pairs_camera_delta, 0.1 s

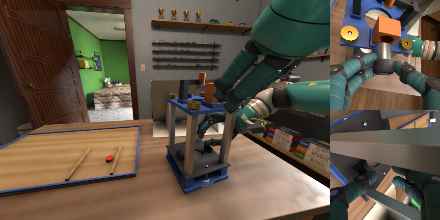R 127 87 349, -81 54 21, -58 -78 -22, 22, tips 0 -20 145, 12 19 146, -12 19 146. L 127 -23 182, 7 48 87, 90 -40 15, 21, tips 0 19 144, 12 -19 146, -12 -18 146. Base. Head 19 17. Camera 285, 0 -96 -30

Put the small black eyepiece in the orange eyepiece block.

R: position x=+0 y=+1 z=+0 grip=+3 thumb thumb_x=+0 thumb_y=-2 thumb_z=+1 index index_x=+0 index_y=+0 index_z=+0 middle middle_x=+0 middle_y=+0 middle_z=+0 | L: position x=+2 y=+0 z=+1 rotation rx=+0.5 ry=+1.0 rz=+0.3 grip=-15 thumb thumb_x=+0 thumb_y=-26 thumb_z=-12 index index_x=+0 index_y=+22 index_z=-9 middle middle_x=+0 middle_y=+23 middle_z=-9 | base forward=+0 left=+0 turn_left=+0.0
